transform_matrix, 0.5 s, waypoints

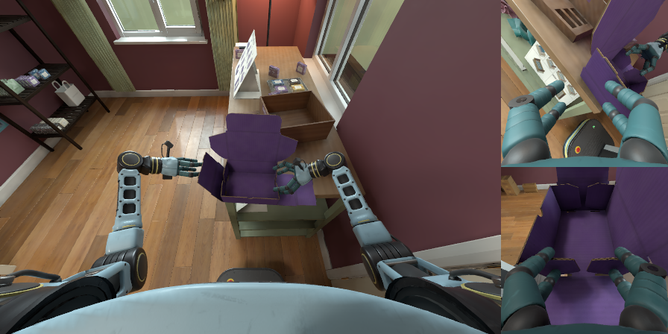R 477 -113 888, 5 82 -58, 100 -6 0, 83, tips 19 -49 131, 19 50 131, -19 46 131, -19 -46 132. L 515 217 926, 34 -77 -54, -61 -62 50, 56, tips 19 36 131, 19 -36 130, -19 -36 131, -19 36 131. Base. Head 0 54. Camera 124 0 1476, 58 0 -81, 0 -100 0
right matrix: 0.032 0.998 0.046 0.477 0.576 -0.056 0.815 -0.113 0.817 0.000 -0.577 0.888; gripper: 0.083; thumb: 0.019 -0.049 0.131; index: 0.019 0.050 0.131; middle: -0.019 0.046 0.131; ring: -0.019 -0.046 0.132
left matrix: 0.717 -0.609 0.341 0.515 -0.160 -0.619 -0.769 0.217 0.679 0.497 -0.541 0.926; gripper: 0.056; thumb: 0.019 0.036 0.131; index: 0.019 -0.036 0.130; middle: -0.019 -0.036 0.131; ring: -0.019 0.036 0.131
base: 0.000 0.000 0.000
head: 0.001 0.951

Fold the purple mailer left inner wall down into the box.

right matrix: 0.033 0.998 0.044 0.477 0.573 -0.055 0.818 -0.112 0.819 -0.002 -0.574 0.882; gripper: 0.076; thumb: 0.018 -0.044 0.131; index: 0.019 0.043 0.132; middle: -0.019 0.043 0.132; ring: -0.019 -0.044 0.132
left matrix: 0.934 -0.265 0.240 0.498 -0.005 -0.680 -0.733 0.173 0.358 0.683 -0.636 0.938; index: 0.019 -0.036 0.131; ring: -0.019 0.037 0.131
